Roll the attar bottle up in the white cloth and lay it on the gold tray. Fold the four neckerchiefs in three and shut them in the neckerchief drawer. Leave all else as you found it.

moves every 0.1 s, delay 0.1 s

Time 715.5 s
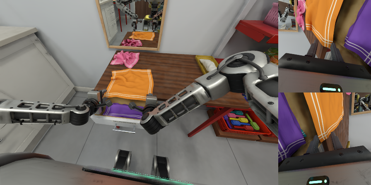C550 R516607330510550586506413549027e566537299 L450607338510550586495587450027e382546277 E508550

hold
hold
R500500500500500500487 L500500500500500500487
hold
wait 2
R500500500500500500487 L500500500500500500487
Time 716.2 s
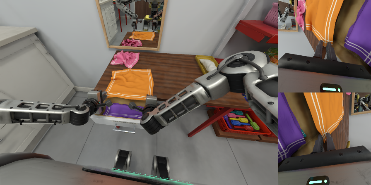C550 R516607330510550586506413549013e566537299 L450607338510550586494587450013e382546277 E508550

hold
hold
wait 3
L499499492500500500515
L498497484500500500532
L498497483
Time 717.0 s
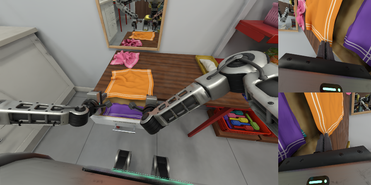C550 R516607330510550586506413549002e566537299 L450607336510550586495587450019e382546276 E508550

L498499487500500500519
L500502493
L500505498500500500509
L500507502e503500506
L500506503e503501505
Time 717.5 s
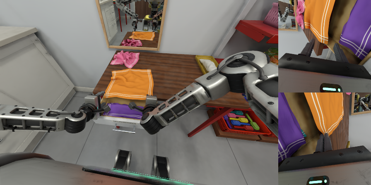C550 R516607330510550586506413549002e566537299 L449607331510550586495587450060e381546274 E508550

L501504506e503501505
L501503509e503501505
L502501514e503500506
L502501517
L502500517
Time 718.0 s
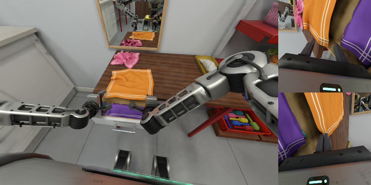C550 R516607330510550586506413549002e566537299 L450609337510550586495587450060e383546278 E508550

L501500514
L501500508
hold
hold
hold
L500500499500500500493
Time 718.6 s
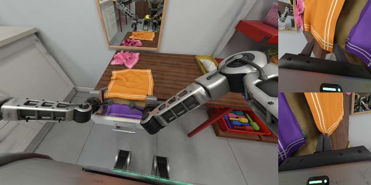C550 R516607330510550586506413549002e566537299 L450609341510550586495587450060e384546279 E508550

L500499498500500500484
L499499497
L499498497500500501489
L500498497
L500498498500500500489
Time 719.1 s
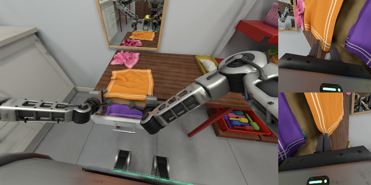C550 R516607330510550586506413549002e566537299 L450608340510550586494587450033e383546279 E508550

L499498498
L500498497500500500490
L500498497
L500498498500500500495
L499498498
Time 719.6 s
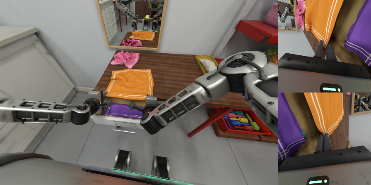C550 R516607330510550586506413549002e566537299 L450607338510550586494587450009e383546278 E508550

hold
L500499499
hold
hold
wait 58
R500495500499500500500 L500496500
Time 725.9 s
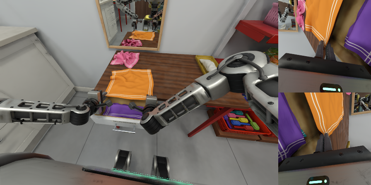C550 R516607330510550586506413549002e566537299 L450607338510550586494587450009e382545277 E508550

R500491499 L500491499499500500500
R500487499498500500500 L500487498498500500500
R500486499498500500500 L500486498498500500500
R500484499497500500500 L500485499497500500500
R500483499497500500500 L500483500497500500500
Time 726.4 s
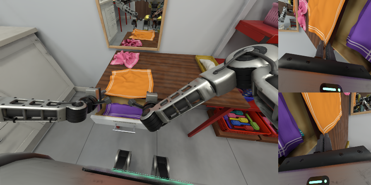C550 R516601329510552585506415552002e568533299 L450601337510552585494585448009e381543276 E508550

R500481501495500501500 L500480501495500501500
R501479502493500501500 L500479502494500501500
R501478502492500501500 L500477502493500501500
R501478502492500501500 L500478502492500501500
R501480502493500501500 L501480502493500501500
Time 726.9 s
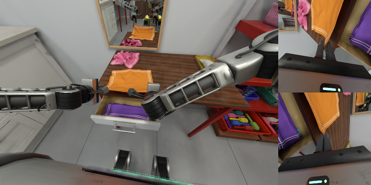C550 R516590330509562578507421561002e574524298 L450590338509561579493579439009e379537274 E508550

R501484502494500501500 L501484501494500501500
R500491501 L500491500496500500500
hold
hold
R500500500 L500500501
hold
